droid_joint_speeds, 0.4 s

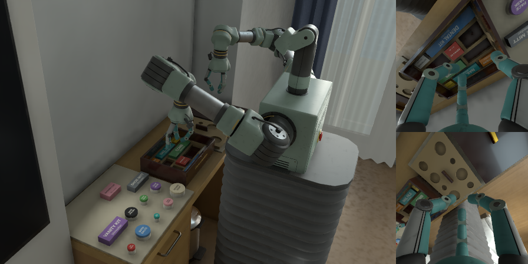R joints 108 64 -95 115 -119 119 -9, 419 -338 228, 0 0 -100, -94 -34 0, 26, tips 0 -21 147, 18 10 147, -18 10 147. L joints 115 6 -121 105 125 -68 6, 439 -13 140, 5 -1 -100, 18 98 0, 46, tips 0 65 146, 12 -7 146, -12 -6 147. Torso joints 362. Base. Camera -150 1165 985, 34 -78 -52, -90 -42 5

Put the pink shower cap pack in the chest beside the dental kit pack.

[0.00, 0.00, 0.00, 0.00, 0.00, 0.00, 0.00, 0.82, 0.000, 0.000, 0.000, 0.000, 0.000, 0.000, 0.000, 0.000, 0.000, -0.05, 0.56, 0.21, -0.06, 0.17, -0.54, -1.27, 0.68, 0.000, 0.000, 0.000, 0.000, 0.000, 0.000, 0.000, 0.000, 0.000, 0.000, 0.000, 0.000, 0.000]
